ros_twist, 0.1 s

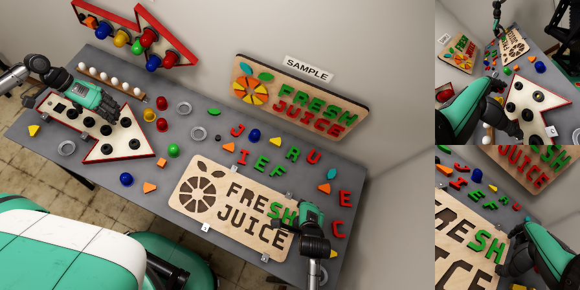R 439 -361 47, 2 3 -100, 100 1 2, 45, tips 15 5 124, 15 88 125, 6 43 72, -10 41 62, -22 40 56. L 423 346 147, 1 -1 -100, -17 99 -1, 96, tips 15 12 123, 21 -106 124, 4 -106 125, -13 -107 122, -28 -104 102. Base. Camera 158 -150 960, 39 12 -91, 43 -90 7

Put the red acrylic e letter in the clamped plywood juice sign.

right_twist: {linear: {x: 0.095, y: -0.086, z: 0.022}, angular: {x: -0.12, y: 0.01, z: 0.20}}
right_gripper: {position: 0.045}
right_thumb: {thumb_x: 0.000, thumb_y: 0.000, thumb_z: 0.000}
right_index: {index_x: 0.000, index_y: 0.000, index_z: 0.000}
right_middle: {middle_x: 0.000, middle_y: 0.000, middle_z: 0.000}
right_ring: {ring_x: 0.000, ring_y: 0.000, ring_z: 0.000}
right_little: {little_x: 0.000, little_y: 0.000, little_z: 0.000}
left_twist: {linear: {x: 0.000, y: 0.000, z: 0.000}, angular: {x: 0.00, y: 0.00, z: 0.00}}
left_gripper: {position: 0.096}
left_thumb: {thumb_x: 0.000, thumb_y: 0.000, thumb_z: 0.000}
left_index: {index_x: 0.000, index_y: 0.000, index_z: 0.000}
left_middle: {middle_x: 0.000, middle_y: 0.000, middle_z: 0.000}
left_ring: {ring_x: 0.000, ring_y: 0.000, ring_z: 0.000}
left_little: {little_x: 0.000, little_y: 0.000, little_z: 0.000}
cmd_vel: {linear: {x: 0.000, y: 0.000}, angular: {z: 0.00}}
